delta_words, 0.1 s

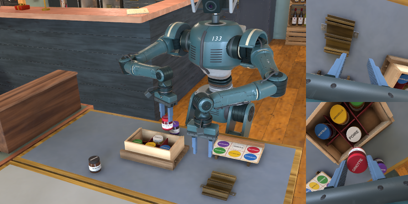R 25 686 1397, 0 100 0, -59 0 81, 46. L 154 707 1119, 0 100 0, -89 0 46, 50. Base. Camera 840, -2 40 92, 100 5 0

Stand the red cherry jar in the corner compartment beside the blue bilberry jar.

R right 11 up 1 near 47 cw 14 close 11 L right 0 B500500500
